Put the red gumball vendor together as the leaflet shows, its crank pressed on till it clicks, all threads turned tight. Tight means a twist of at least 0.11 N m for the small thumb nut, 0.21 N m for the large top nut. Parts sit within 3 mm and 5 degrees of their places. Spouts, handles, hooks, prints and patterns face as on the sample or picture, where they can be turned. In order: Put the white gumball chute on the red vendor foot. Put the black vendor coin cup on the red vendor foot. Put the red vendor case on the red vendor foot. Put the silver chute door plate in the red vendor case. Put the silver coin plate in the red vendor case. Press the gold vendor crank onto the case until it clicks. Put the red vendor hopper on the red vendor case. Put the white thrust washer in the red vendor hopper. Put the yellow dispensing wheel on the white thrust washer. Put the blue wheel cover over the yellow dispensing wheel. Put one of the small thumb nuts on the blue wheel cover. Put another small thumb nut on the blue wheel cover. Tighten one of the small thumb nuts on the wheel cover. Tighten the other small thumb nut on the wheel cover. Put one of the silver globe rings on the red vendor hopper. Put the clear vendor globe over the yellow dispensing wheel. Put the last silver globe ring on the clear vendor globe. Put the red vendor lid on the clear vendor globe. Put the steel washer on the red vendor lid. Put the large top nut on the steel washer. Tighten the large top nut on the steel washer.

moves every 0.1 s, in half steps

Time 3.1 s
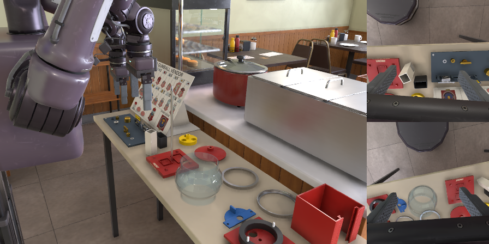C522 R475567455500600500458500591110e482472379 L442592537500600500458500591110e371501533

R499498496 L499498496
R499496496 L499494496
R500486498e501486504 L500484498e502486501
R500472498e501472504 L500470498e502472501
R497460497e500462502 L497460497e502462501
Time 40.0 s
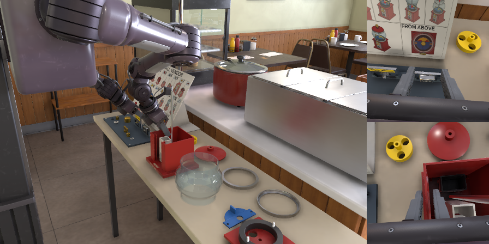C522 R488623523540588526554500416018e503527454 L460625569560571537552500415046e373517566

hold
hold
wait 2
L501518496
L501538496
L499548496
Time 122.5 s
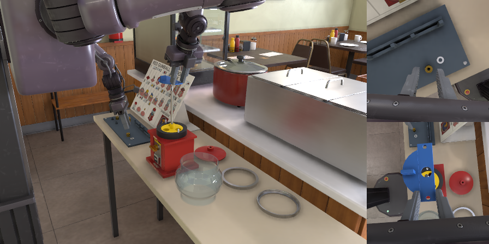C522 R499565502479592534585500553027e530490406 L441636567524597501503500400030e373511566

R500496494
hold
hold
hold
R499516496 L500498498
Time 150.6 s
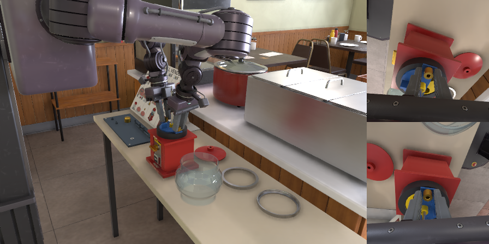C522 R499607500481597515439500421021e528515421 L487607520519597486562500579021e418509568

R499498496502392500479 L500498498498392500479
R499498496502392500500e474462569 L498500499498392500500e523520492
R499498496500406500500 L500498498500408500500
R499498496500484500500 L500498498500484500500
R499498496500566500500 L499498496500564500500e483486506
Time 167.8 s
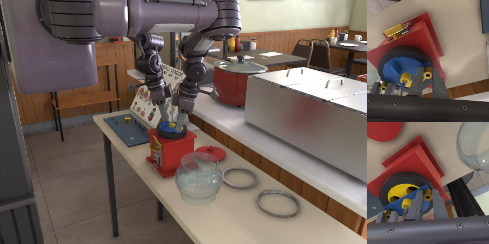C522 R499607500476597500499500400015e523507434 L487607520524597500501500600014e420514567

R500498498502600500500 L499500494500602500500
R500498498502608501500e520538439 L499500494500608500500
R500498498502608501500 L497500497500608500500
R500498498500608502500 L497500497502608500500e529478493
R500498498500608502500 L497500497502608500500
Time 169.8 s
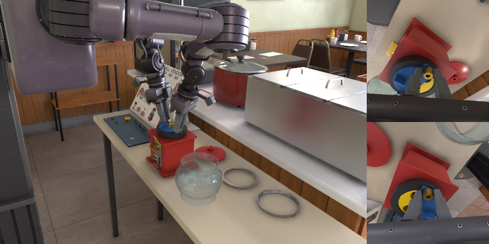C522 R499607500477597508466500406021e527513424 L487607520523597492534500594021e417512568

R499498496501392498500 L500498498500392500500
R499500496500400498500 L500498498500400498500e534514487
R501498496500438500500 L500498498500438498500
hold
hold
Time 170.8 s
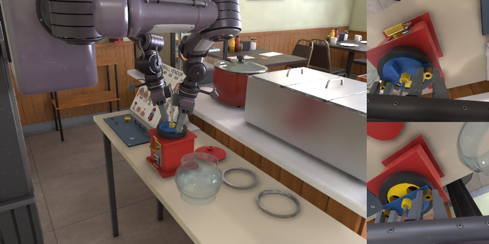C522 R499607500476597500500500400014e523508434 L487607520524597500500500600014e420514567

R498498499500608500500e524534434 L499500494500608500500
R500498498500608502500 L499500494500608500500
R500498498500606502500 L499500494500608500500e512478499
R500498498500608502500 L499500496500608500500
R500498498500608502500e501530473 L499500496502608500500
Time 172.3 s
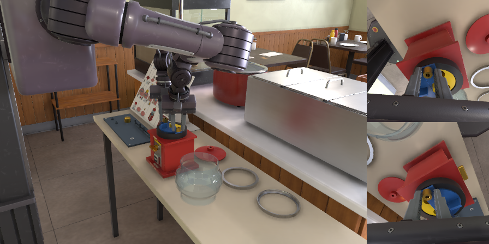C522 R500607500496597524402500482021e527522416 L487607519505597476598500518021e426506565

R497500497500392500500e503470512 L500500500500392500500e454524516
R500498498502390500500 L502498500500392500500
R500498498502392500500 L500498498500392500500
R499500496500392498500 L500500498500392500500e494520500
R497498497500392498479 L500498498500392500479
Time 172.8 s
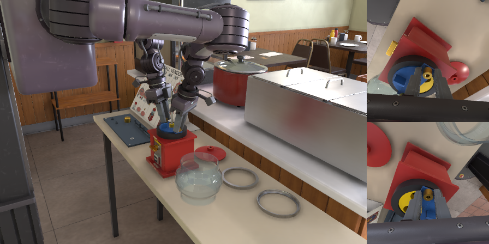C522 R499607500477597508466500406021e527513424 L487607520523597492535500594021e417512568

R499498496500392500500e475460572 L500498498500392500500
R499498494500408500500 L498498499500408500500e532516488
R499498496502484500500 L499498496500484500500
R500498498502564500500 L499498496500564500500
R499500496500602500500 L499500494500602500500e479482507
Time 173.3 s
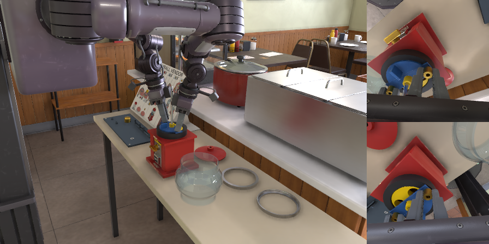C522 R499607500477597505480500402015e525509430 L487607520524597495521500598015e418514567

R499500496500608500500 L499500494500608500500
R500500498500608500500 L499500496500608500500
R500500498500608502500 L497500497500608500500e529478493
R500500498500608502500 L498500499502608500500
R500500498500608502500 L498500499502608500500
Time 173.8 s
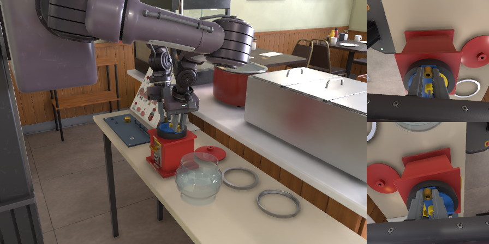C522 R500607500493597523405500468015e528519417 L487607519508597477595500532015e421508567

R499500496500608500500e495528503 L498500499502608500500
R499500496500608500510 L498500499502608500510e569472472
R499500496500606502507 L498500500502608500506
R497500497500592502500 L498500500502592500500
R497500497500516500500 L500500498501516498500
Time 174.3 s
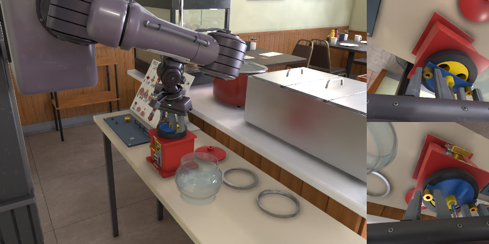C522 R500607500513597521415500553022e525527421 L487607519487597480584500446025e437501559

R498500499500436500500e513482478 L499500496501434498500e466516521
R498498499498398500500 L498500499500398500500
R496496499500390500500 L498498499500392500500
R498498499500392500500e507472496 L500498498500392500500
R499500496500392500500 L501498498500392500500
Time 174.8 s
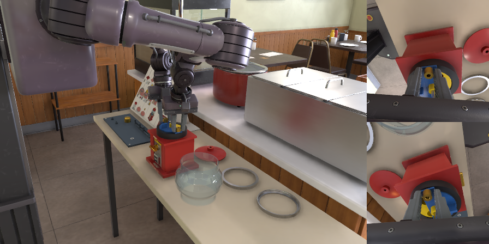C522 R500607500491597522408500462022e528521416 L487607520509597478593500538021e423507566

R498498499500392500500 L502498500500392498500e465520509
R498498499500392500500 L500500500500392500500
R499498496500392500500 L500498498500392500500
R499500496500392500479e483462562 L498498499500392500479e507518496
R499498496502392500500 L498498499500392500500
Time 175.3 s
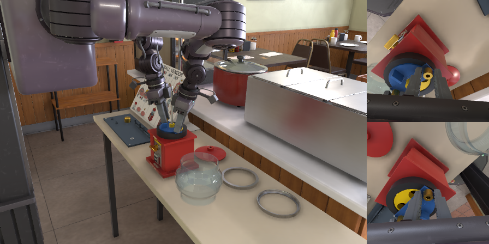C522 R499608500476597504486500401021e526511428 L487607520524597497515500599021e417513568

R499498496502400500500 L500498498500400500500
R499498496500438500500 L499500496500438498500
R500498498500478500500
L499500496498496500500
hold
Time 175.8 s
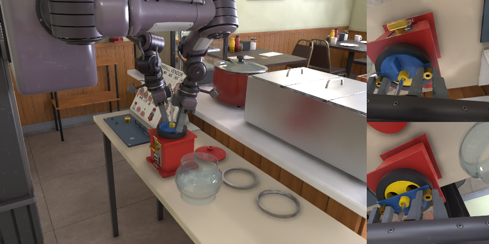C522 R499607500476597494524500403015e522507437 L487607520524597506477500597014e421516566

hold
hold
R500498498502546500500 L499500496500546500500e487488505
R500498498502592500500 L499500494500592500500
R498498499500608500500e524536434 L499500494500608500500
R498498499500608500500 L499500494502610500500
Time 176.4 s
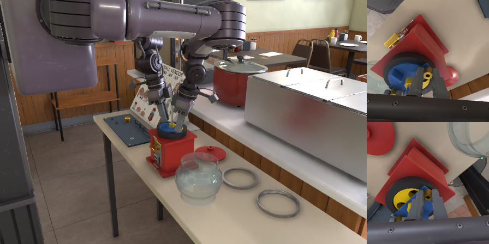C522 R499607500477597508469500405014e526512426 L487607520523597492531500595014e417513568

R498498499500608502500 L499500496502608500500e512478499
R500498498500608502500 L499500496502608500500
R500498498500606502500e501530473 L499500496502608500500
R500498498500608502500 L499500496500608500500
R500498498500608500500 L498500499500608500500
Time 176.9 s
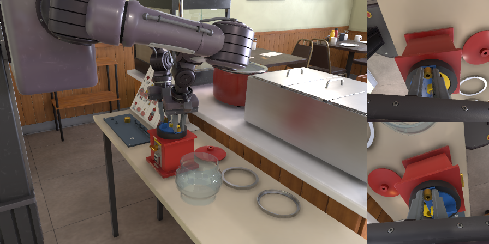C522 R500607500495597524403500478014e528521416 L487607520505597476598500522014e424507566

R497498497500608500510e490524517 L498500499502608500510e569472470
R497498497502608500507 L498500499501608498507
R497498497502592501500 L498500499501592498500
R497500497500516502500 L497500497502516500500
R498500499498434500500e512482481 L500498498500434500500e466516519
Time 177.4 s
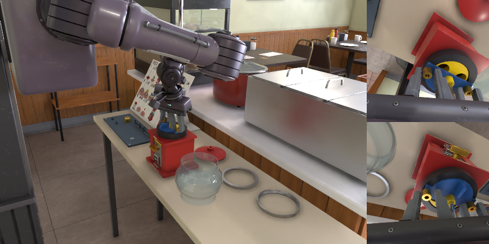C522 R500607500512597522413500549023e525527421 L487607519488597479587500451021e436502560

R498498499500398498500 L500498498500398500500
R498498499500392500500 L500498498500392498500
R497500497500392500500e509470494 L500500498500392498500
R500498498502392500500 L500500500500392500500
R500498498500392500500 L502498500500392500500e469522508
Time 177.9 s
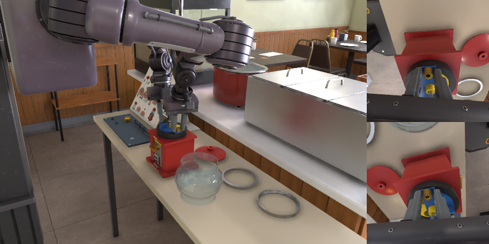C522 R499607500489597522412500453021e528519417 L487608520512597479588500547021e420509567

R497500497500392500500 L500498498500392500500
R497498497500392500500e489464552 L500498498498392500500e494516500
R499498496500390500479 L500498498498392500479
R499498496501392498500 L500498498500392500500
R499498496501400498500 L498500499500400500500
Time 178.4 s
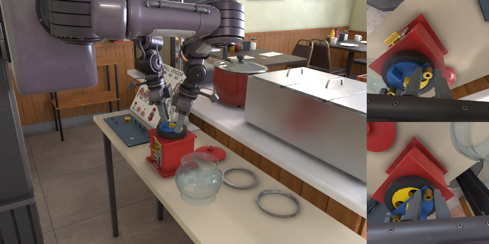C522 R499607500476597501496500400021e524510431 L487607520524597499505500600021e418514567

R500498498500438500500 L499498496500438500500e527510491
R499498496500478500500 L499498496500478500500
hold
hold
R500498498
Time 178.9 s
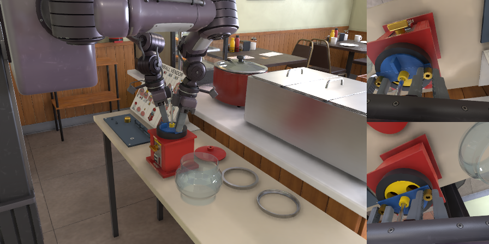C522 R499607500477597494524500403015e522507436 L487607520524597506477500597014e422516566

hold
hold
R498498499500542500500 L499498496500542500500
R498500499500584500500e524526448 L499498496500584500500e471486509
R498500499502600501500 L499500496500598500500
R500500498500600502500 L499500494500598500500e493482504
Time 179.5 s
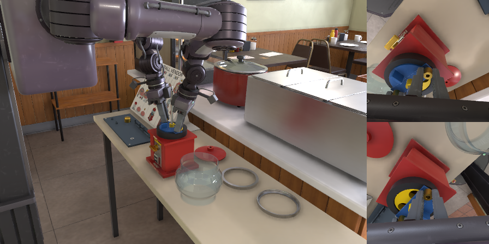C522 R499607500478597509465501406014e526512427 L487607520523597491535500594014e417513568

R500500498500598500500 L499500496502600500500
R500500498500598500500 L499500496502600500500
R500500498500598502500e503528470 L499500496502598500500e531480494
R499500496500598502500 L499500496502598500500
R499500496500598502500 L499500496502600500500
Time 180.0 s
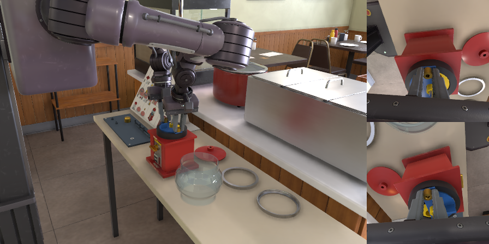C522 R500607500494597524404501474014e528520416 L487607520506597477597500526014e422508567

R499500496500598502500 L498500499500600500500e556478477
R499500496500600502500e488522519 L497500497500598500500
R499498496500594500500 L497500497502592500500
R500498498500558500500 L495500497502558500500
R498498499500522502500 L496498499500520498500
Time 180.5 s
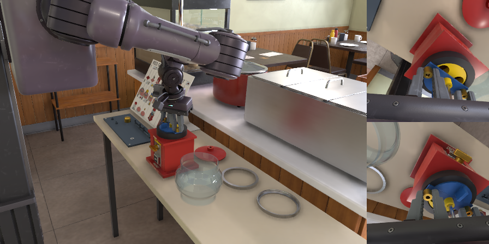C522 R500607500511597522410500543015e525526420 L487607520489597479590500455015e435502560

hold
R498498499500502500500 L498498499500500500500
hold
R500498498500504500500 L498498499500504500500
R500498498500524500500 L498500499502524500500
R500498498500542500500e494496524 L498500499502540500500
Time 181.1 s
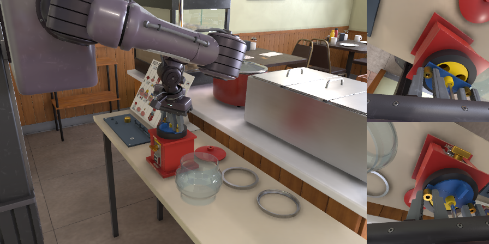C522 R500607500513597521416500554015e525527421 L487607520487597480583500444014e437501560

R497498497500532500500 L498498499500530500500
R497498497
hold
hold
R498498499500500500510 L498498499500500500510
R498498499500500500506 L498498499500500500507
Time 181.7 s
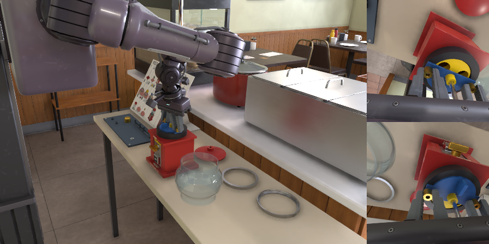C522 R500607500515597519422500562015e524526424 L487607520485597481578500437014e439500558

hold
hold
R500500498500474500500e510482489 L500500498502472500500
R500500498500426500500 L500500498502426500500
R497498497500392500500e519470462 L499498496500394500500
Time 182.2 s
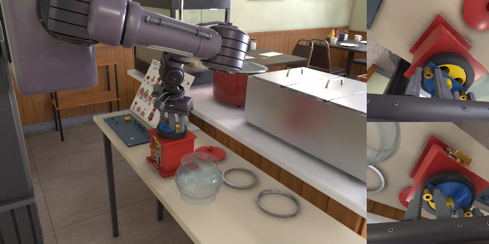C522 R500608500507597523405500530021e526523421 L487608520493597478595500470021e434503561

R497498497500384500500 L499498496500384498500
R498498499500382500500e510466491 L500498498500382500500e439524522
R498500499500382500500 L500500498498382500500
R500498498502410500479 L500498498498410499479
R499498496502456500500 L500498498500458500500
